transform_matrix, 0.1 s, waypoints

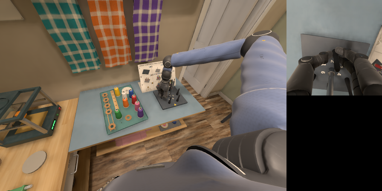R 688 -412 65, -1 -1 -100, 100 7 -1, 6, tips 0 -15 176, 15 12 176, -15 14 178. Base. Camera 133 -33 763, 65 -21 -73, -31 -95 0
matrix: -0.070 0.998 -0.007 0.688 0.998 0.070 -0.006 -0.412 -0.006 -0.007 -1.000 0.065; gripper: 0.006; thumb: 0.000 -0.015 0.176; index: 0.015 0.012 0.176; middle: -0.015 0.014 0.178
base: 0.000 0.000 0.000

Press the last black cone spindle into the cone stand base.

matrix: -0.070 0.998 -0.003 0.686 0.998 0.070 -0.005 -0.412 -0.004 -0.003 -1.000 0.047; gripper: 0.000; thumb: 0.000 -0.006 0.172; index: 0.015 0.010 0.175; middle: -0.015 0.003 0.174
base: 0.000 0.000 0.001
